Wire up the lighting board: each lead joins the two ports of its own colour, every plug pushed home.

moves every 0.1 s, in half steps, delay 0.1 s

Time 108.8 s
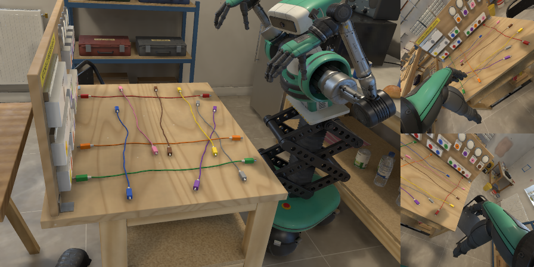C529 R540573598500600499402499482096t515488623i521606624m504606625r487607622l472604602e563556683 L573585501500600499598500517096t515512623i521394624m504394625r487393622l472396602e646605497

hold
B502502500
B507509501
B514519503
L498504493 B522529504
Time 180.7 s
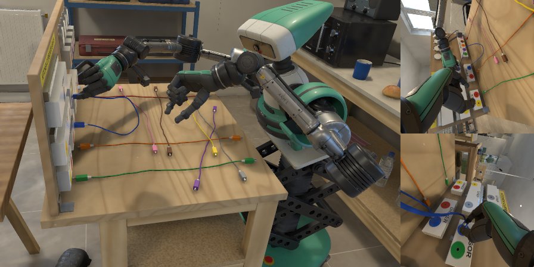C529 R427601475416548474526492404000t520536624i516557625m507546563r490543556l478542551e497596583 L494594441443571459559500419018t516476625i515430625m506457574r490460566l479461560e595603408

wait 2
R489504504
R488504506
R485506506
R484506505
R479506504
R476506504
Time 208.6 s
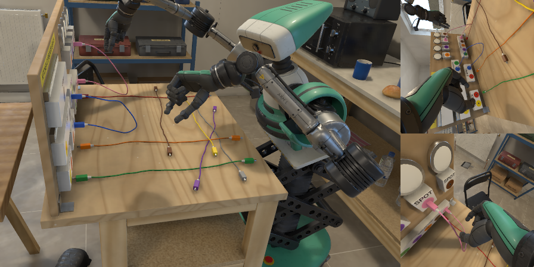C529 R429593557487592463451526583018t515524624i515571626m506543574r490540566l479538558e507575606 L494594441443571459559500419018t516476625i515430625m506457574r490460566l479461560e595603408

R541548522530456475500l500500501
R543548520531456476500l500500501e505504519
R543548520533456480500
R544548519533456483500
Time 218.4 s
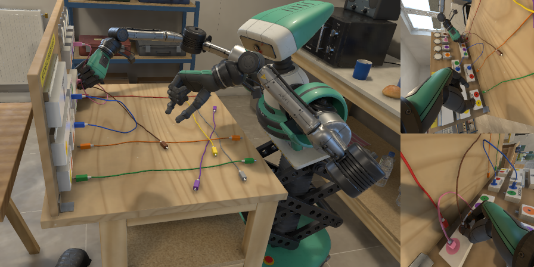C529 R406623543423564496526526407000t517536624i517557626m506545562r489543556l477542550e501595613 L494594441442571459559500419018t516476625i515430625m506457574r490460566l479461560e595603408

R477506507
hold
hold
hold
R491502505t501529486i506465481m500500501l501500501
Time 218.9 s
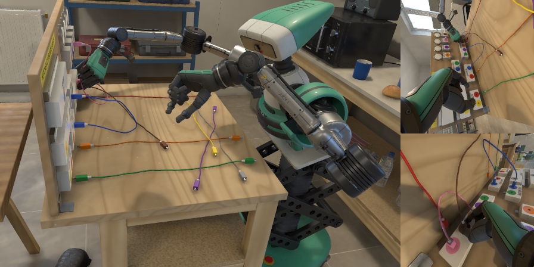C529 R406623543424564496526526407000t517537623i516558626m506545562r489543556l477542550e501595613 L494594441442571459559501419018t516476625i515430625m506457574r490460566l479461560e595603408

R500500503t500513495i503483492m500500504r500500503l502498502e505490509
R502498501t498494500i499504498m500499509r501496506l502497505
R502498501t498487501i498512499m500499507r501497509l501498508
R510492503t497485501i497513499m500500506
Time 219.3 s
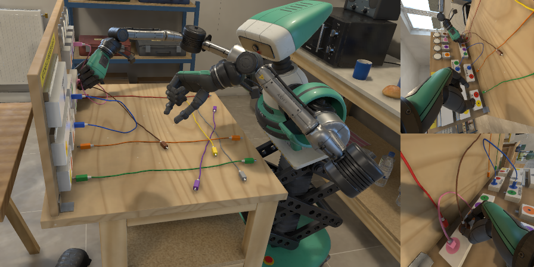C529 R406623543423564497526526407002t517535623i517560625m507544568r490541560l479539554e502594614 L493594441443571459559500419018t516476625i515430625m506457574r490460566l479461560e595604408

R525484504i498511500
R544474506500502497500t500496500i500503500m500500502
R561466509499506494500m500500502l500500501
R580462511501514486500t500502500e531468542 Le501500498
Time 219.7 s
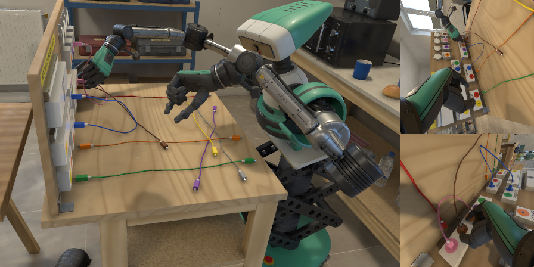C529 R414619544424565498524526406020t515522624i515571625m507544573r490540566l479539559e505591620 L493594441443571459559500419018t516476625i515430625m506457574r490460566l479461560e595603408

R593462511502522478500e533460536
R601466507500530470500e529460525
R604468502500536464500e527464518
R606474494499538459500e521464506
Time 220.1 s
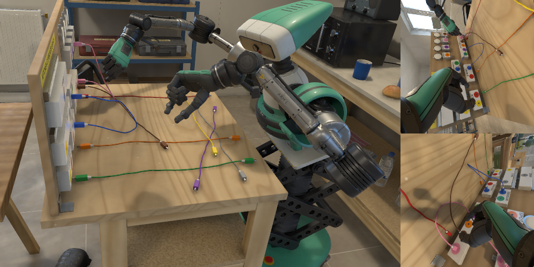C529 R434612547438577511511523403019t515524624i515571625m507544574r490540566l479539560e511584626 L494594441443571459559500419018t516476625i515430625m506457574r490460566l479461560e595603408

R606476484496540459500e517466501
R603482468493540459500e509468489
R600486453492540461500e503470480
R589496437489538461500e496472469
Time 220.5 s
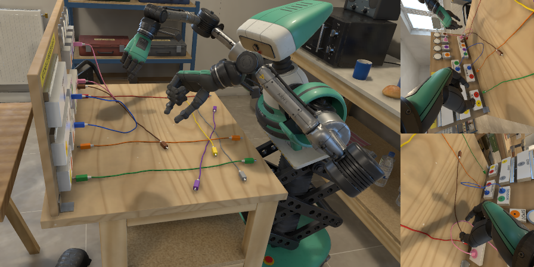C529 R453609543462590521492519402019t515524624i515571625m507544574r490540566l479539560e514579626 L494594441443571459559500419018t516476625i515430625m506457574r490460566l479461560e595603408

R579504424487540462500e491478463
R566512415484540465500e487480455
R557520407481540465500e484486452
R546526404480538467500e482490451
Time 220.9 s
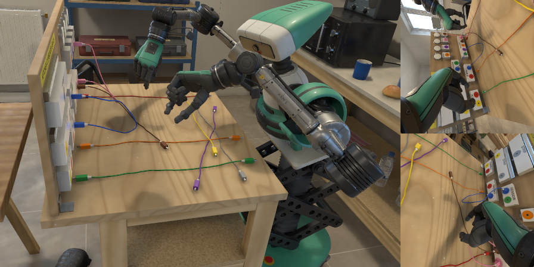C529 R471612525494598517468514406019t515524624i515571625m507544574r490540566l479539560e511573616 L494594441443571459559500419018t516476625i515430625m506457574r490460566l479461560e595604408

R540530402477538467500e481496453
R533538402475540470500e481502455
R530544402474540472500e483506457
R526548404471540475500e485506458
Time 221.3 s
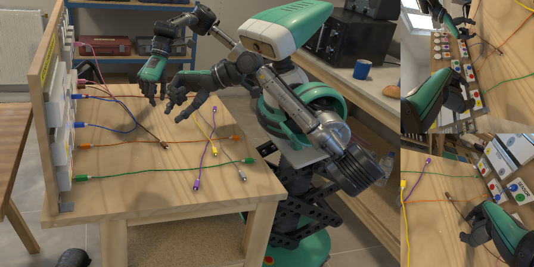C529 R478618507516599502449510415019t515524624i515571625m507544574r490540566l479539560e509573609 L494594441443571459559500419018t516476625i515430625m506457574r490460566l479461560e595603408

R525552406468540476500e487506462
R526552411467540477500e491502463
R525552418467538480500e495496461
R522536436469534484500e503486467
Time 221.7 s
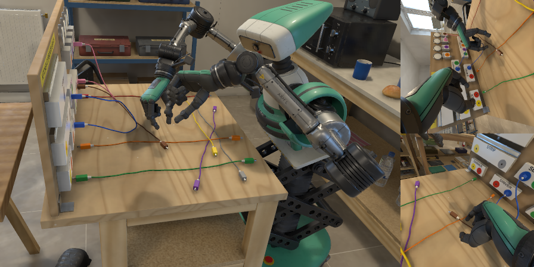C529 R484628488529593476429505430019t515524624i515571625m507544574r490540566l479539560e506574600 L494594441443571459559500419018t516476625i515430625m506457574r490460566l479461560e595603408

R515510454471530488500
R510492477479524491500
R505482491485516493500
R498484499
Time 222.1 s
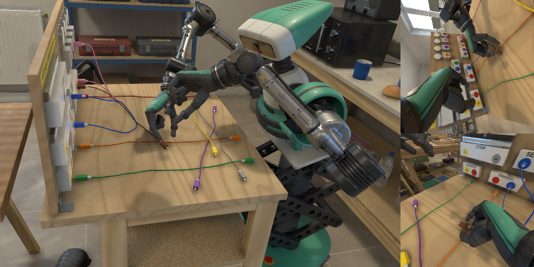C529 R487630478530584456417501444019t515524624i515571625m507544574r490540566l479539560e507570595 L494594441443571459559500419018t516476625i515430625m506457574r490460566l479461560e595603408

hold
hold
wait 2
R491516495500502500500t501504500i500497500
R483530489
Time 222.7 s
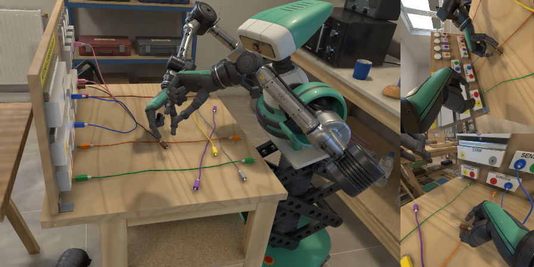C529 R486629478530583453416500446018t515524624i515571625m507544574r490540566l479539560e508569595 L494594441443571459559500419018t516476625i515430625m506457574r490460566l479461560e595603408

R486538489t500504500i499497500
R494530495t500504500i500497500e499500484
R500518500i500496500e503494492
R502506501t500503500e502496497
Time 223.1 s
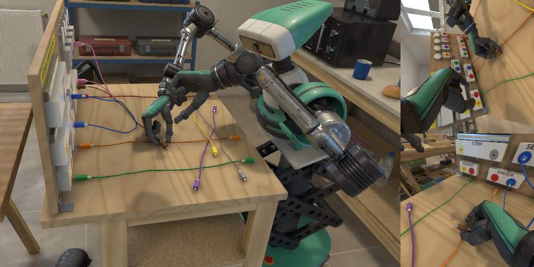C529 R484635476530583453415501447013t515528624i515568625m507544574r490540566l479539560e507571592 L493594441443571459559500419018t516476625i515430625m506457574r490460566l479461560e595603408

Rt500503500i500496500
R500502500t499503500i500496500
Rt499504500
Rt499504500i500496500
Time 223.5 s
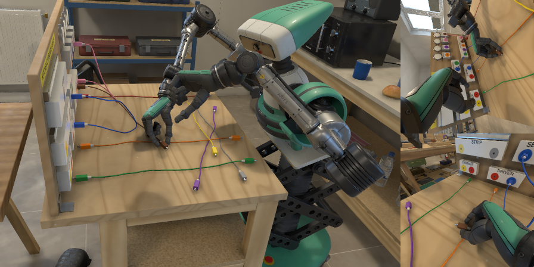C529 R484635477530583453415500447008t516531624i515563625m507544574r490540566l479539560e507570592 L494594441443571459559500419018t516476625i515430625m506457574r490460566l479461560e595603408

Rt499505500i500496500
Rt499505500i500496500
Rt499506499i501495500
Rt499505498i501496499
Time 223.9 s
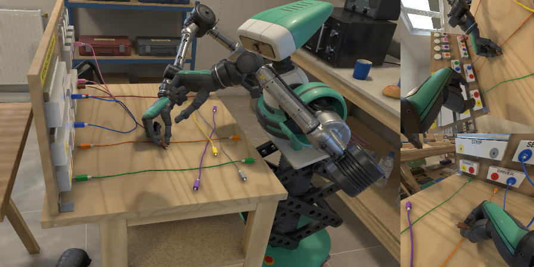C529 R484635477530583453415500447003t516534625i516560626m507544574r490540566l479539560e507570592 L494594441443571459559500419018t516476625i515430625m506457574r490460566l479461560e595603408

Rt500512496i502490496m500499498r500500498l500500498
Rt500506498i501495498m500500499r500500499l500500499
R500498500t500499500i500501500m500500501r500500501l500500501
R500496500t500498501i499502501m500500501r500500501l500500501
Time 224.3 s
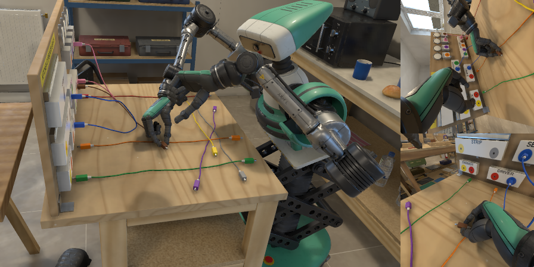C529 R484636477530583453415500447001t516535625i516558625m507544573r490540564l478539558e507570592 L494594441443571459559500419018t516476625i515430625m506457574r490460566l479461560e595603408

Rt500497500i499502500m500500501
Rt500497500i499502500
Rt500497500i500503500
Rt499494500i499506500
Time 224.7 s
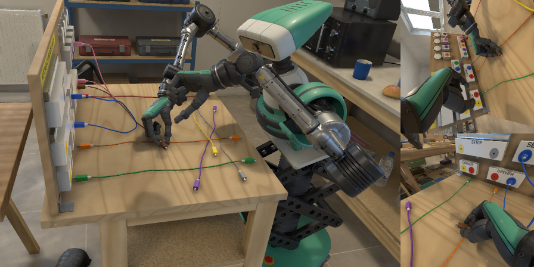C529 R484635477530583453415501447005t516532625i515561626m507544574r490540566l478539560e507570592 L494594441443571459559500419018t516476625i515430625m506457574r490460566l479461560e595603408

Rt499496500i500504500
hold
Rt499506500i500495500r500500501
Rt499508500i500494500
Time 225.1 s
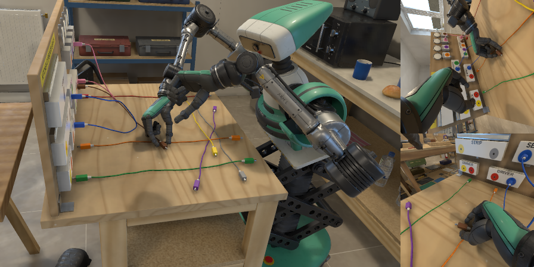C529 R484635477530583453415500447012t515527625i515565626m507544574r490540566l478539560e507570592 L494594441443571459559500419018t516476625i515430625m506457574r490460566l479461560e595603408

Ri501494500
Rt500507500i501493500
hold
Rt501508497i501492497r500500499
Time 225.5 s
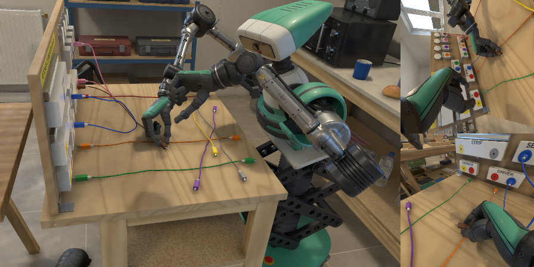C529 R484635477530583453415500447002t515534625i516560627m507544574r490540566l478539560e507570592 L494594441443571459559500419018t516476625i515430625m506457574r490460566l479461560e595603408

Rt501514494i502486494m500500497r500500497l501500497
Rt502519492i503482492
Rm500500497r500500497
Ri503482493m500500497r500500497l501501497
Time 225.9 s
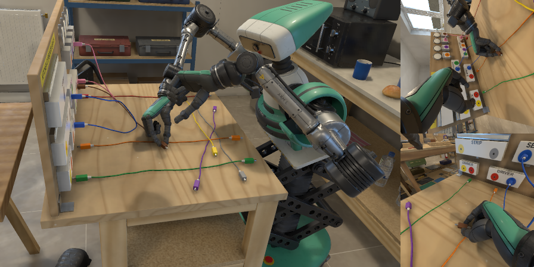C529 R484635477530583453415500447001t515536624i516558625m507544572r490540564l479539557e507570592 L494594441443571459559500419018t516476625i515430625m506457574r490460566l479461560e595603408

Rm500500497
Rm500500497r500500497
Rm500500497r500500497l500500498
hold
Rm500500497r499500497l500500498
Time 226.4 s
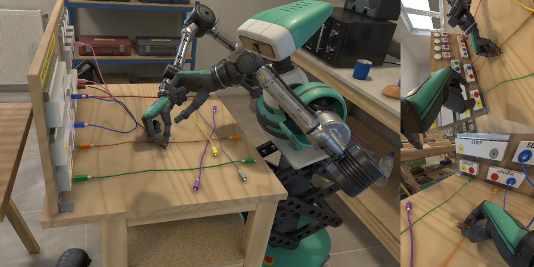C529 R484635477530583453415500447000t515536624i516558625m507544567r491540560l479540554e507570592 L494594441443571459559500419018t516476625i515430625m506457574r490460566l479461560e595603408

hold
Rm500500497r499501498l500501498
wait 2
R502488501499504502500m500501499r500502499l500501499e504494501 L503504502501506496500
R502472501499510502500e508488506 L508508506505514491500
R500452513498518503500e511486521 L514516511508526483500
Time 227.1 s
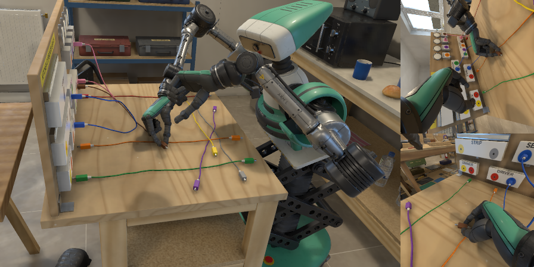C529 R484635477529583453415500447000t514536624i516558625m507545563r490541557l478541551e507570592 L494594441443571460558500418018t516476625i515430625m506457574r490460566l479461560e595603408

R498436529499526504500e511490539 L519520515511536476500
R492430552498532506500e512496560 L520528520513544470500
R488428571498536506500e513502571 L518528522513546467500
R487430586499538507500e512516580 L518532522510546465500
